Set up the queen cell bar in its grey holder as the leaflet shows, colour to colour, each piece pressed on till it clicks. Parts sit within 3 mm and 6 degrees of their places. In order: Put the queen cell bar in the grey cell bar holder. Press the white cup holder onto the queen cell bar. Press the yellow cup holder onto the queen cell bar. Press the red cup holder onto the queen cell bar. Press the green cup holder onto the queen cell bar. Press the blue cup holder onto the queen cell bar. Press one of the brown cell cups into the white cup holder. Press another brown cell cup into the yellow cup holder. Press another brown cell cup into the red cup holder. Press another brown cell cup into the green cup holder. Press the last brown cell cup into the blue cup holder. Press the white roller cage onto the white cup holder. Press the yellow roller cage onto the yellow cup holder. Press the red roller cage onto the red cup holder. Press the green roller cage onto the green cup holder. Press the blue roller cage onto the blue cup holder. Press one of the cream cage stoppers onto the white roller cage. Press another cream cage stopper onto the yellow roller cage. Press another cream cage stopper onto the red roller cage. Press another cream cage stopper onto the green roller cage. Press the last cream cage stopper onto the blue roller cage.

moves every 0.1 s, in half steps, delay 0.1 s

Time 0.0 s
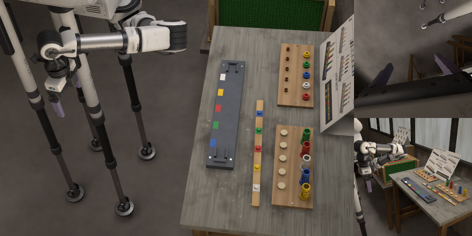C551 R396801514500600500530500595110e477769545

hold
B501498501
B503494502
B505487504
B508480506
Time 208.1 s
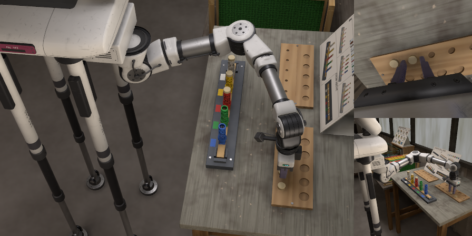C551 R558860481500600500515500599036e531795567

R500510500
hold
hold
R500500500500500500477
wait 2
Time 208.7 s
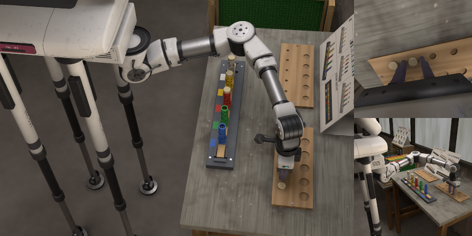C551 R558861481500600500515500599036e531796567

hold
hold
hold
hold
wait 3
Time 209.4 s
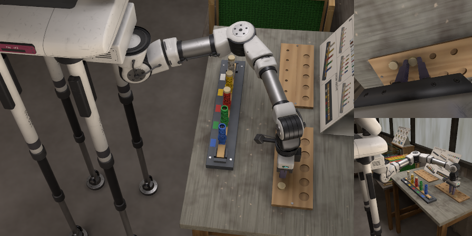C551 R558861481500600500515500599023e531797567

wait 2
R500484500
R500464500
R498436504
R492416509
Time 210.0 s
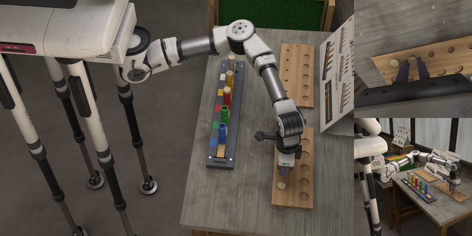C551 R558854481500600500515500599023e530793567

R483406521
R472406532e481444530
R460416549
R448430561
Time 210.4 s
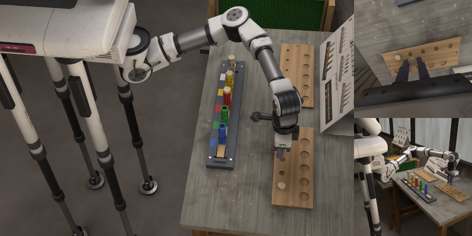C551 R553837486500600500516500599023e528785571

R440452572
R434470577
R429486581e475516588
R429496584e475530588
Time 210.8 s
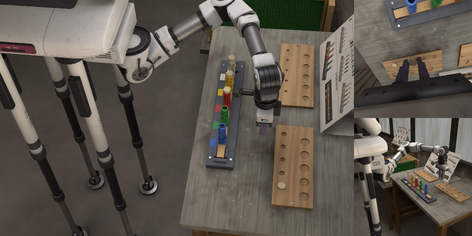C551 R541828502501600500516500599023e522777587

R430502585
R429502584
R432506579
R439510571
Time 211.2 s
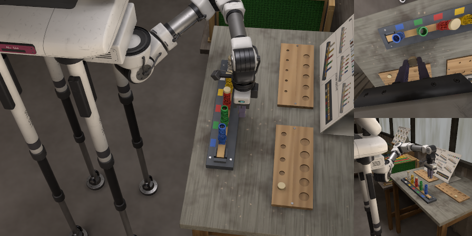C551 R526828519501600500516500599023e514781606

R455514553
R470514533
R487510515
R495504507
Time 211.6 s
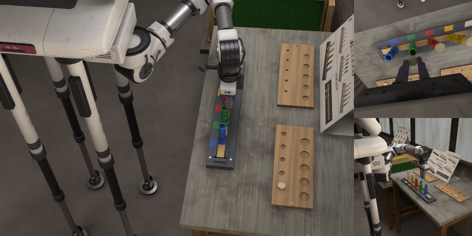C551 R518830529500600500516500599023e507784617

hold
hold
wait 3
R493504501
R486508501
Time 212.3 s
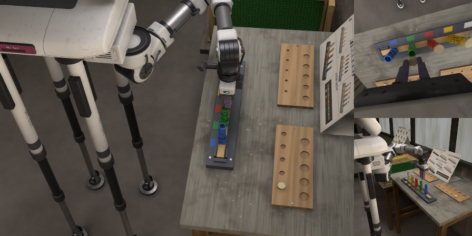C551 R517831530500600500516500599023e506785618

R488512501
R493514501
R496514501
R497512500
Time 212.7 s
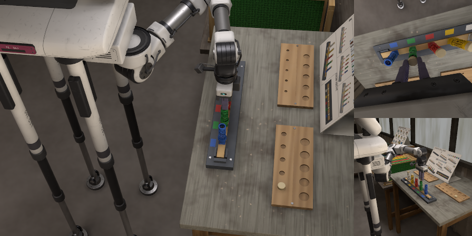C551 R515833530500600500516500599023e506785619

R500512500
R500514500
R500514500
R500514500
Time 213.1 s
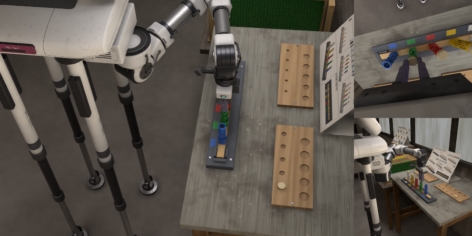C551 R515836530500600500516500599023e506787619

R500516500
R500520500
R500520500
hold
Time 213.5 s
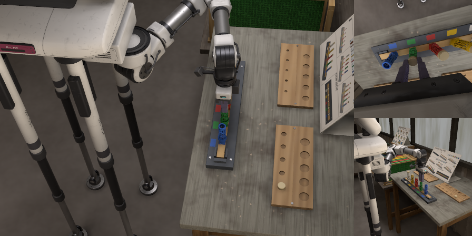C551 R515837530501600500515500599023e507787619

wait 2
R501508502
R501502502
R500496500
R500494500
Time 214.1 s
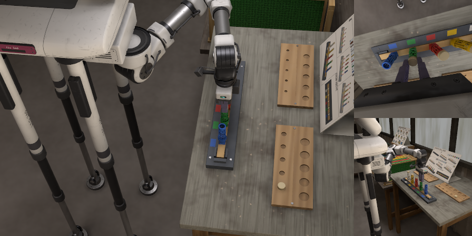C551 R515836530500600500516500599023e507787619

R500494500
hold
hold
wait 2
R500504500
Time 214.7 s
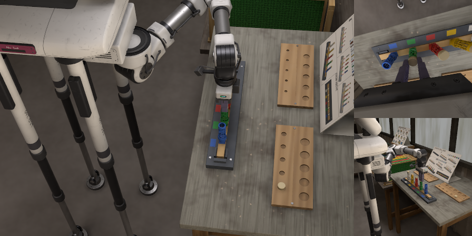C551 R515836530500600500515500599023e507787619

R500506500500500500513
R500506500
hold
hold
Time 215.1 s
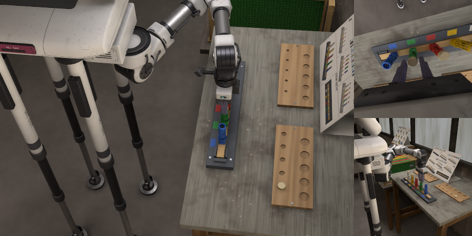C551 R515837530500600500515500599036e507787619

hold
hold
R502486499
R505474493
R516472475
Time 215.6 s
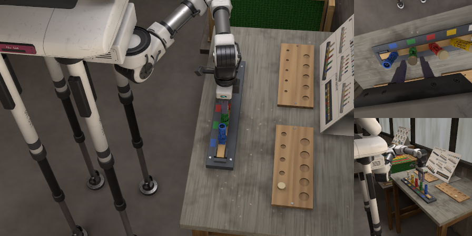C551 R515835530500600500515500599036e507787619

R530476454
R547484433
R557490417e548478419
R561496412
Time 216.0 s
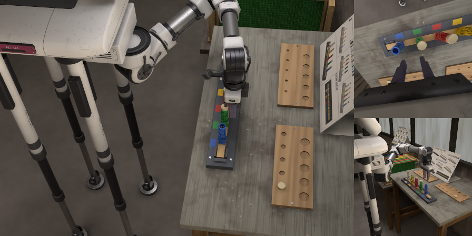C551 R524830516500600500515500599036e515782605

R561498409
R561500409
R561500409
R559504410
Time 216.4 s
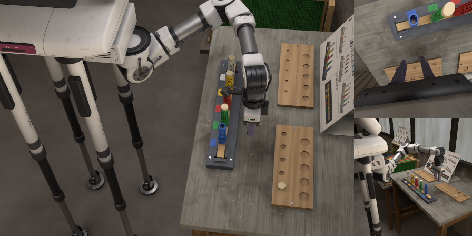C551 R536830497499600500515500599036e524781586

R561508412
R561520412
R559534416
R550556425
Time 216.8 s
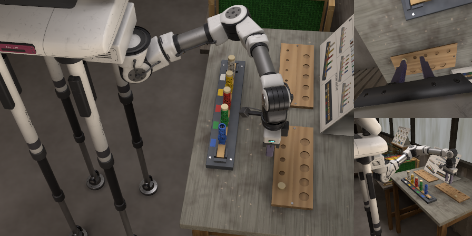C551 R547832481499600500515500599036e527783571

R543572438
R531584455
R519586472
R510570487
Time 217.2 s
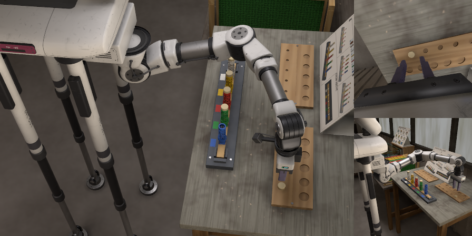C551 R555847469499600500515500599036e530791557

R503546495
R500522500
R500510500
hold
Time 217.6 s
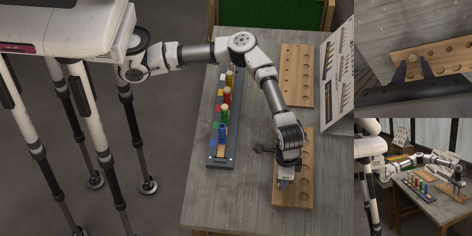C551 R556856468500600500515500599036e531797555

hold
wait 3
R498510501
R498520501
R500524500
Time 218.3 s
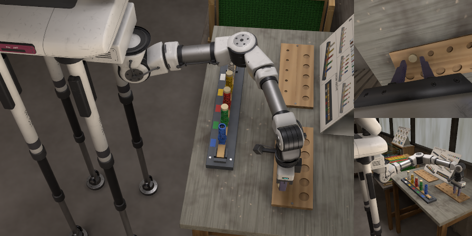C551 R556857468500600500515500599036e531797555

R500518500
R499514498
R500510500
R500506500
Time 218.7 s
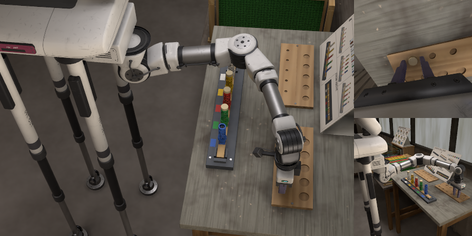C551 R556861468500600500515500599036e532799555

hold
R500500500502500499477
hold
hold
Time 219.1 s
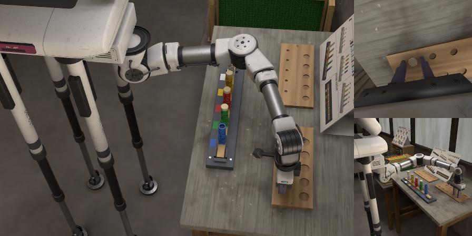C551 R556861468500600500515500599036e532799555

hold
hold
hold
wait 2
R500484500
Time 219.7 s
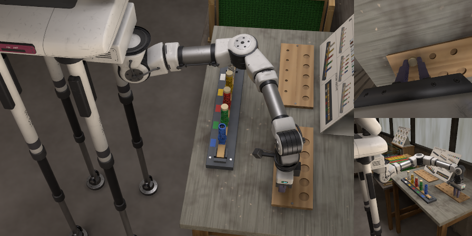C551 R556861468500600500515500599023e531799555

R498466501
R497440502
R493422508
R485408517
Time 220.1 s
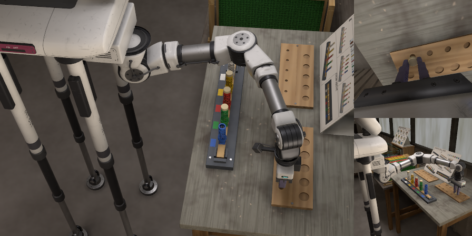C551 R555852468500600500515500599023e531796555

R474408528
R460416539
R449430552
R438448564
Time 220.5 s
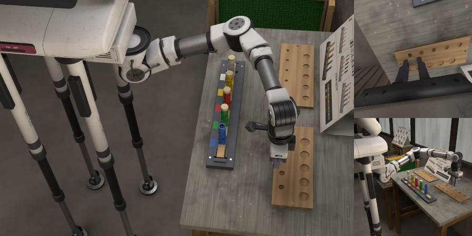C551 R549834475501600500516500599023e529786561

R430466570500500503500
R427482572
R427494575
R425500576e473488582
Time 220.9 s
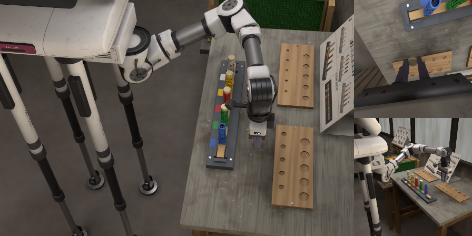C551 R534828490501600500516500599023e525780577

R425502576
R429506571
R435510563
R453512547
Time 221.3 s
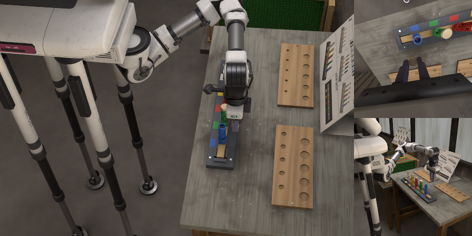C551 R518829507501600500516500599023e518779597

R471514528
R487510513
R495506504
R498502501
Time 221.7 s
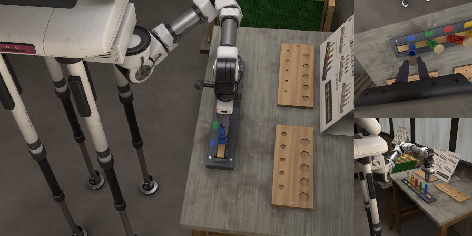C551 R514831511500600500516500599023e517780601

hold
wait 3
R493504501
R488508501
R488510501
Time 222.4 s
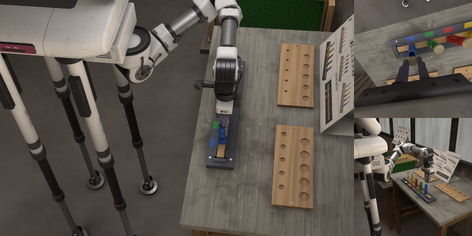C551 R513831511500600500516500599023e517780601

R491512502
R496514501
R500514500
R500514500
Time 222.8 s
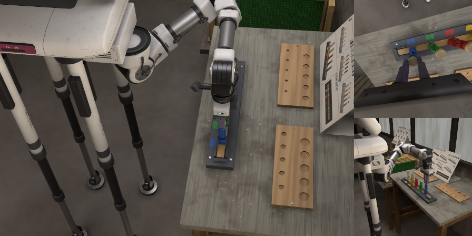C551 R512834511500600500516500599023e517781601

R500512500
R500512500
R500514500
R500516500
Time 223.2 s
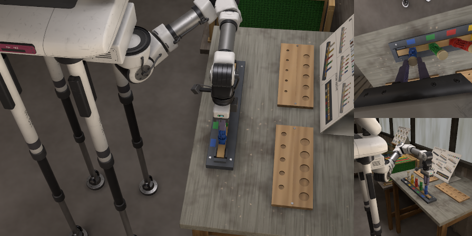C551 R512836511500600500515500599023e517782601

R500520500
hold
hold
R500508500
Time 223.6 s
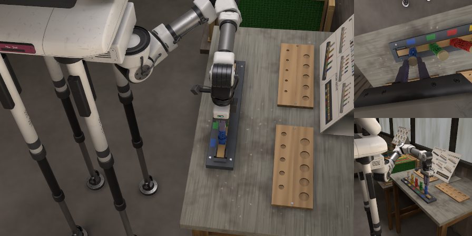C551 R512836511500600500515500599023e518782601

R500500500
R500496500
R500492500
hold
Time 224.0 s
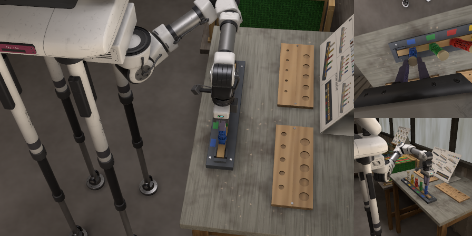C551 R512836511500600500516500599023e517782601

hold
hold
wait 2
R500504500
R500506500500500500513
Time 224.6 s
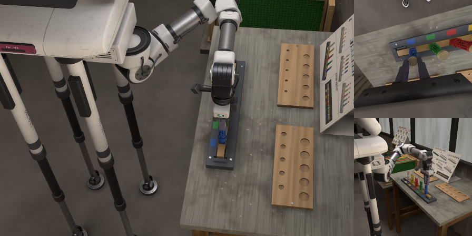C551 R512836511500600500515500599023e517782601

R498506501
hold
hold
hold
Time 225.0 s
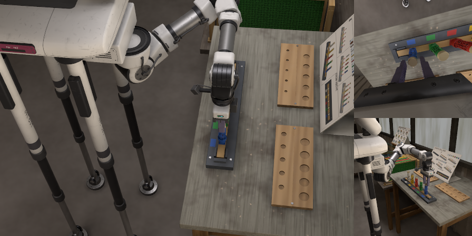C551 R512837511500600500516500599036e517782601

hold
R502486499
R500470500
R498448501
R497432502
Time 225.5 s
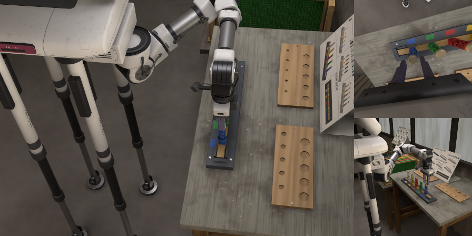C551 R512832511500600500516500599036e517781601

R487424503
R477428503e483464498
R478446502e486470498
R486466501e492482499
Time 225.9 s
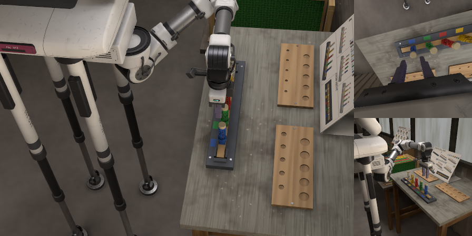C551 R508817512500600500516500599036e514775601

R493484501
hold
R498498501
hold
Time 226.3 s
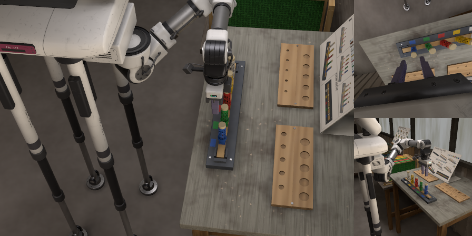C551 R507814512500600500516500599036e513772601

R500500500
hold
hold
hold
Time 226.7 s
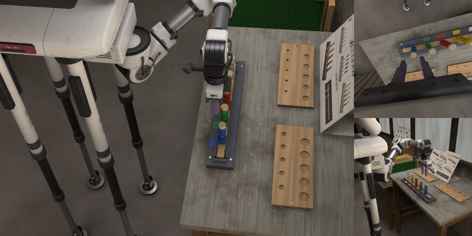C551 R507814512500600500516500599036e513772601

hold
hold
hold
hold
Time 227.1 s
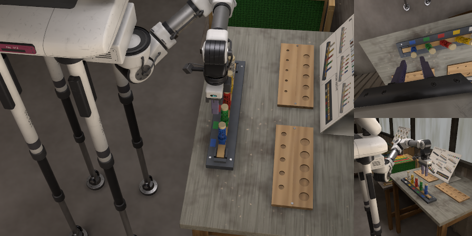C551 R507814512500600500516500599036e513772601

done
